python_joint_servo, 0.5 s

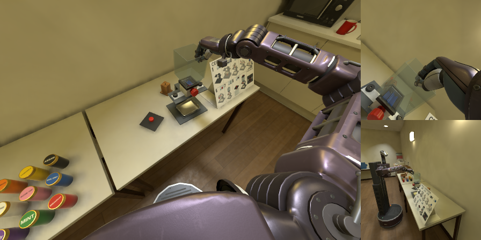R joints 97 70 -90 109 73 -34 20, 566 -217 375, 43 18 -88, 77 43 46, 0, tips 13 35 104, 18 46 105, 4 43 106, -11 43 102, -23 44 92. Torso joints 691. Base. Camera 120 -21 640, 54 -14 -83, -25 -97 0
arm.servo_j([1.699, 1.218, -1.565, 1.901, 1.283, -0.587, 0.355])
arm.gripper.move(0.000)
arm.move_thumb(0.013, 0.035, 0.104)
arm.move_index(0.018, 0.046, 0.105)
arm.move_middle(0.004, 0.043, 0.106)
arm.move_ring(-0.011, 0.043, 0.102)
arm.move_little(-0.023, 0.044, 0.092)
torso.move(0.691)
base.move(0.000, 0.000, 0.000)

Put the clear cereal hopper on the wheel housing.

arm.servo_j([1.694, 1.217, -1.566, 1.895, 1.287, -0.579, 0.343])
arm.gripper.move(0.014)
arm.move_thumb(0.013, 0.023, 0.104)
arm.move_index(0.018, 0.057, 0.105)
arm.move_middle(0.003, 0.055, 0.105)
arm.move_ring(-0.011, 0.054, 0.103)
arm.move_little(-0.023, 0.054, 0.092)
